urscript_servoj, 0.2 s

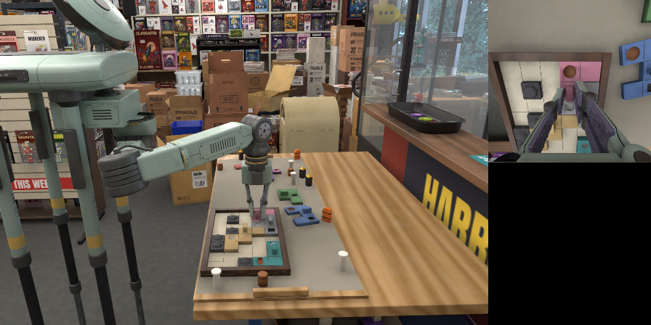R joints 84 98 -78 120 -78 96 -52, 601 -164 52, 0 0 -100, 100 -1 0, 18. Torso joints 618. Base. Camera 565 -1132 550, 0 94 -34, 100 -1 -2
servoj([1.4745, 1.7033, -1.3655, 2.0980, -1.3573, 1.6787, -0.9091])
rq_move(216)
set_torso([0.618])
set_base([0.000, 0.000, 0.0000])

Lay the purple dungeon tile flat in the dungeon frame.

servoj([1.4742, 1.7087, -1.3565, 2.0946, -1.3485, 1.6839, -0.9100])
rq_move(200)
set_base([0.000, 0.000, -0.0001])
